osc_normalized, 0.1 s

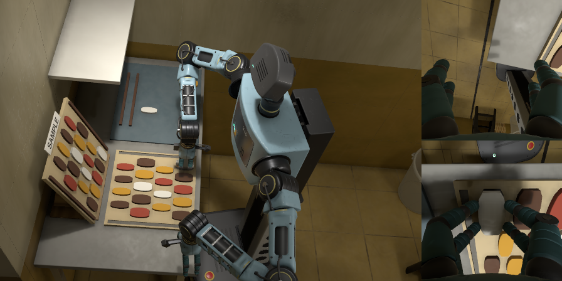R 249 -165 42, 0 0 -100, 21 98 0, 33, tips 19 -24 131, 19 25 131, -19 24 131, -19 -25 131. L 322 271 171, 0 0 -100, 0 -100 0, 112, tips 19 66 131, 19 -66 131, -19 -66 131, -19 66 131. Base. Camera 524 830 1628, -20 -55 -81, -97 20 11

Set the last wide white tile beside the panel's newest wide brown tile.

[0.003, 0.001, -0.014, -0.002, 0.001, -0.007, 0.68, 0.000, 0.000, 0.000, 0.000, 0.000, 0.000, 0.000, 0.000, 0.000, 0.000, 0.000, 0.000, 0.000, 0.000, 0.000, 0.000, 0.000, 0.000, -1.00, 0.000, 0.000, 0.000, 0.000, 0.000, 0.000, 0.000, 0.000, 0.000, 0.000, 0.000, 0.000, 0.000, 0.000, 0.000]
